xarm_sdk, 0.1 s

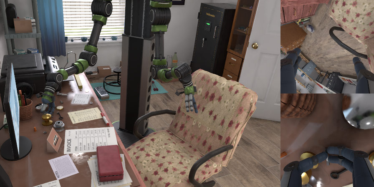R 716 -234 12, 20 3 -98, -97 -14 -20, 0, tips 0 -8 129, 12 8 130, -12 8 130. L 441 593 146, 49 42 -77, -87 15 -47, 126, tips 0 75 145, 12 -74 147, -12 -74 147. Camera 1788 780 882, -84 -32 -44, -39 92 6
right.set_servo_cartesian([715.5, -234.3, 11.9, -168.2, 0.1, -82.0])
right.set_gripper_position(0)
right.move_thumb(0.0, -8.1, 128.6)
right.move_index(11.5, 8.2, 130.2)
right.move_middle(-11.5, 8.4, 129.9)
left.set_servo_cartesian([440.7, 593.2, 145.7, -148.3, 25.6, -84.6])
left.set_gripper_position(850)
left.move_thumb(0.0, 75.2, 145.4)
left.move_index(11.5, -74.1, 146.5)
left.move_middle(-11.5, -74.1, 146.5)

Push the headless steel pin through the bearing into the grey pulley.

right.set_servo_cartesian([717.7, -235.3, 27.3, -166.8, -1.0, -79.7])
right.move_thumb(0.0, -3.1, 125.6)
right.move_index(11.5, 4.0, 128.2)
right.move_middle(-11.5, 5.8, 128.8)
left.set_servo_cartesian([440.8, 593.3, 145.5, -148.3, 25.6, -84.6])
